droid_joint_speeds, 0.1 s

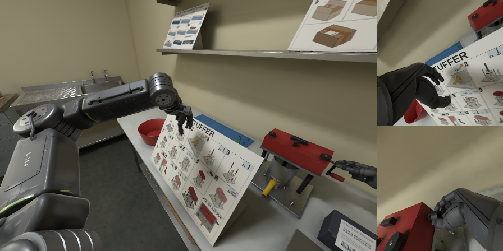R joints 78 51 -88 63 139 -18 33, 725 -294 208, 39 87 -29, 86 -46 -21, 12, tips 11 24 104, 20 48 105, 4 51 104, -9 36 47, -18 35 42. L joints 115 68 -93 118 79 -80 51, 492 267 323, -1 0 -100, -100 0 1, 36, tips 13 -15 104, 20 -64 106, 5 -64 105, -8 -34 55, -18 -33 50. Torso joints 707. Base. Head 30 31. Camera 131 42 600, 74 43 -52, 50 -87 0

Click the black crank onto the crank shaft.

[0.00, -0.01, 0.00, 0.00, 0.00, 0.01, 0.01, 1.00, 0.000, 0.000, 0.000, 0.000, 0.000, 0.000, 0.000, 0.000, 0.000, 0.000, 0.000, 0.000, 0.000, 0.000, 0.000, 0.00, 0.00, 0.00, 0.00, 0.00, 0.00, 0.00, 0.55, 0.000, 0.000, 0.000, 0.000, 0.000, 0.000, 0.000, 0.000, 0.000, 0.000, 0.000, 0.000, 0.000, 0.000, 0.000, 0.000, 0.000, 0.000, 0.00, 0.00, 0.00]
